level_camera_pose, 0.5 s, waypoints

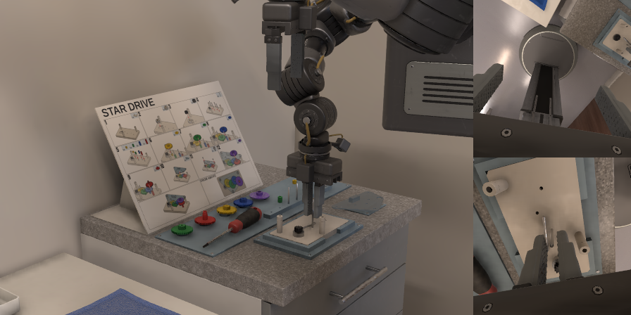R 161 538 1403, 0 100 0, 78 0 -62, 14. L 80 199 1131, 0 100 0, 37 0 93, 110. Camera 593, 0 29 96, 100 0 0
R540635601500600500578500438014 L520550533500600500537500593110

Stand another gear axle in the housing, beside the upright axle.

R536623615500600500578500438016
